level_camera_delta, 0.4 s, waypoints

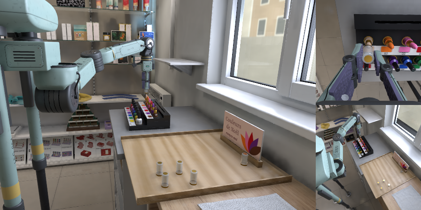R -64 241 1355, 0 100 0, 22 0 -98, 19. Base. Camera 402, 1 25 97, 100 -2 0

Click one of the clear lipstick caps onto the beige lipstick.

R501504500500501501492 B500500500
